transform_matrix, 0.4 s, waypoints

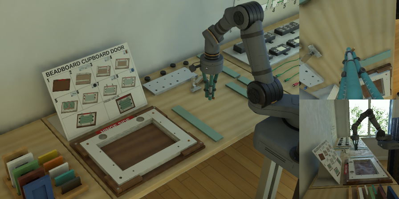R 485 61 844, -4 -1 -100, -94 -34 4, 13. Base. Camera -551 1215 1906, 64 -50 -58, -62 -79 0
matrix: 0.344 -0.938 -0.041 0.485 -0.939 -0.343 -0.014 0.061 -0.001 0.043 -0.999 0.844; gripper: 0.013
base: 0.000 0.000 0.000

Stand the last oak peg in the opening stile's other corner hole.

matrix: 0.343 -0.938 -0.043 0.485 -0.939 -0.343 -0.013 0.061 -0.002 0.045 -0.999 0.843; gripper: 0.010
base: 0.000 0.012 0.000
